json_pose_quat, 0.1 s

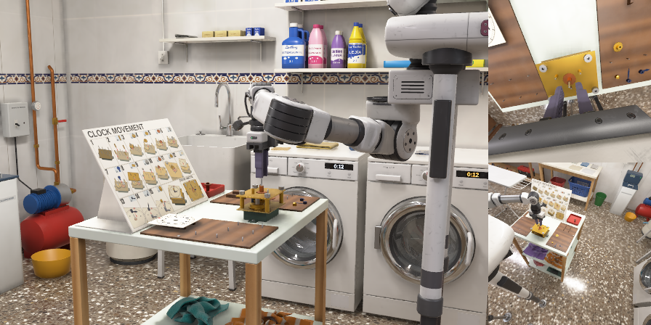R 598 -8 124, -1 0 -100, -2 -100 0, 24. Base. Camera 53 1456 403, 37 -91 -16, -93 -38 0
{"arm": {"position": [0.598, -0.008, 0.124], "rotation": [0.001, 1.000, -0.012, -0.003], "gripper": 0.024}, "base": [0.000, 0.000, 0.000]}

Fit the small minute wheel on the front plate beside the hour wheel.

{"arm": {"position": [0.601, -0.018, 0.125], "rotation": [0.001, 1.000, -0.012, -0.004]}}
